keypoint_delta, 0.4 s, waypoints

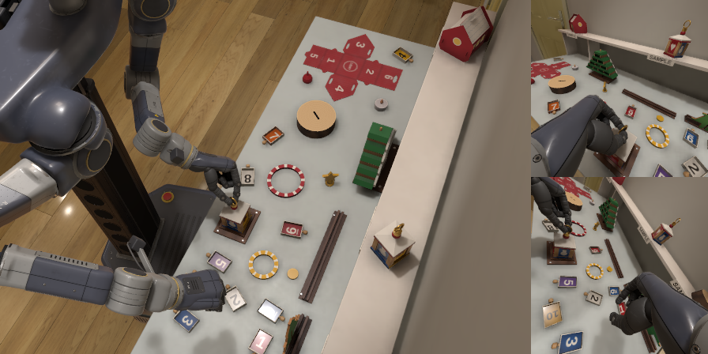R -169 1056 346, 0 100 0, 93 0 36, 8, tips 15 30 124, 16 62 125, 6 44 74, -10 40 66, -21 39 60. L -127 1090 595, 30 75 -60, -89 0 -45, 0, tips 15 -38 123, 17 -52 124, 7 -44 66, -10 -40 59, -21 -41 53. Base. Camera 1208, -4 86 51, 100 4 0

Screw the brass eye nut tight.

R501500501503500501495500497t500500500i500501500m501500500r500500500l500500501 L519500506463500491466500481t500496499i501504498m500499497r499498498l500499498
